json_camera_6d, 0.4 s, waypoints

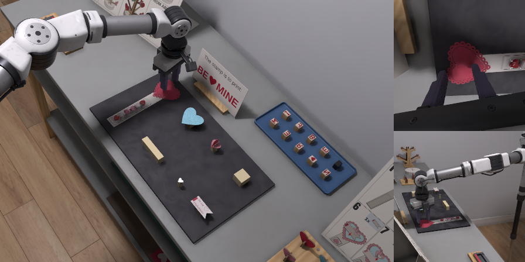R -82 -149 1311, -12 60 79, -62 57 -53, 42. Base. Camera 1040, 9 -56 -82
{"arm": {"position": [-0.082, -0.149, 1.311], "rotation": [0.773, 0.558, -0.302, -0.622, 0.572, -0.534], "gripper": 0.042}, "base": [0.000, 0.000, 0.000]}

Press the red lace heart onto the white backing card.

{"arm": {"position": [-0.076, -0.152, 1.319], "rotation": [0.581, 0.694, -0.425, -0.802, 0.398, -0.446], "gripper": 0.042}, "base": [0.000, 0.000, 0.000]}
